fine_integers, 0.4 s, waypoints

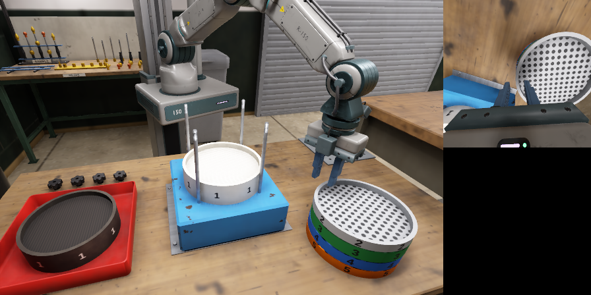R 703 63 128, 0 -1 -100, 100 10 0, 30. Base. Camera 943 -386 461, -72 48 -50, 55 83 1
70283,6269,12754,21046,23260,-129,2973,0,0,0

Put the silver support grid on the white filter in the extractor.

70299,6291,10337,21051,23252,-118,2973,-4,0,-2
